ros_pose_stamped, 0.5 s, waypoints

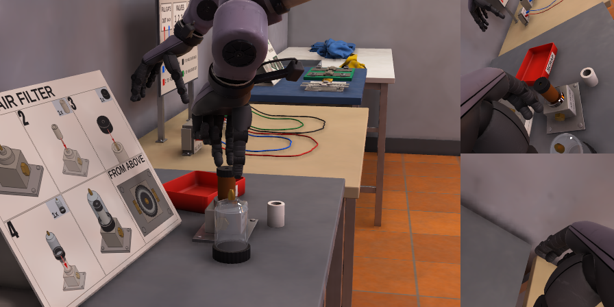R 621 46 173, 0 0 -100, 100 0 0, 96, tips 15 -12 123, 26 105 124, 5 106 125, -16 106 122, -40 102 103. L 307 460 148, 0 1 -100, -56 83 0, 61, tips 15 -9 124, 24 -84 125, 5 -85 125, -11 -40 66, -27 -37 59. Base. Camera -59 1463 410, 33 -91 -23, -94 -34 0
right_pose: {position: {x: 0.6209, y: 0.0465, z: 0.1733}, orientation: {x: -0.707, y: -0.707, z: 0.000, w: 0.000}}
right_gripper: {position: 0.0960}
right_thumb: {thumb_x: 0.0150, thumb_y: -0.0120, thumb_z: 0.1231}
right_index: {index_x: 0.0259, index_y: 0.1054, index_z: 0.1244}
right_middle: {middle_x: 0.0050, middle_y: 0.1063, middle_z: 0.1253}
right_ring: {ring_x: -0.0161, ring_y: 0.1062, ring_z: 0.1217}
right_little: {little_x: -0.0397, little_y: 0.1020, little_z: 0.1032}
left_pose: {position: {x: 0.3075, y: 0.4599, z: 0.1482}, orientation: {x: -0.293, y: 0.956, z: 0.003, w: 0.002}}
left_gripper: {position: 0.0608}
left_thumb: {thumb_x: 0.0151, thumb_y: -0.0089, thumb_z: 0.1240}
left_index: {index_x: 0.0239, index_y: -0.0842, index_z: 0.1251}
left_middle: {middle_x: 0.0050, middle_y: -0.0851, middle_z: 0.1250}
left_ring: {ring_x: -0.0113, ring_y: -0.0398, ring_z: 0.0660}
left_little: {little_x: -0.0270, little_y: -0.0375, little_z: 0.0593}
base: {forward: 0.0000, left: 0.0000, turn_left: 0.000}

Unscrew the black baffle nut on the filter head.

right_pose: {position: {x: 0.6210, y: 0.0455, z: 0.1734}, orientation: {x: -0.707, y: -0.707, z: 0.000, w: 0.000}}
left_pose: {position: {x: 0.3380, y: 0.3895, z: 0.1674}, orientation: {x: 0.109, y: 0.994, z: 0.000, w: 0.000}}
left_gripper: {position: 0.0439}
left_thumb: {thumb_x: 0.0153, thumb_y: -0.0175, thumb_z: 0.1240}
left_index: {index_x: 0.0236, index_y: -0.0756, index_z: 0.1251}
left_middle: {middle_x: 0.0050, middle_y: -0.0759, middle_z: 0.1250}
left_ring: {ring_x: -0.0115, ring_y: -0.0396, ring_z: 0.0654}
left_little: {little_x: -0.0274, little_y: -0.0379, little_z: 0.0595}
